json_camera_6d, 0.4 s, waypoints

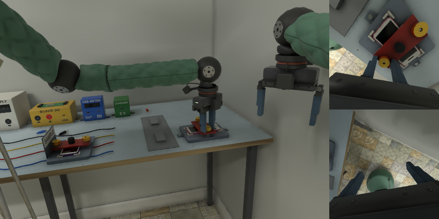R 306 15 560, 6 95 32, 74 17 -65, 110. L 157 64 802, 6 95 31, 76 -24 61, 35. Base. Camera 1131, -6 -95 -32
{"right": {"position": [0.306, 0.015, 0.560], "rotation": [0.670, -0.272, 0.690, 0.740, 0.171, -0.651], "gripper": 0.110}, "left": {"position": [0.157, 0.064, 0.802], "rotation": [-0.652, -0.202, 0.731, 0.756, -0.244, 0.607], "gripper": 0.035}, "base": [0.000, 0.000, 0.000]}

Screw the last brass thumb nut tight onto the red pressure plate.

{"right": {"position": [0.306, 0.015, 0.560], "rotation": [0.670, -0.273, 0.690, 0.740, 0.170, -0.651], "gripper": 0.110}, "left": {"position": [0.157, 0.064, 0.801], "rotation": [-0.653, -0.208, 0.728, 0.755, -0.251, 0.606], "gripper": 0.000}, "base": [0.000, 0.000, 0.000]}
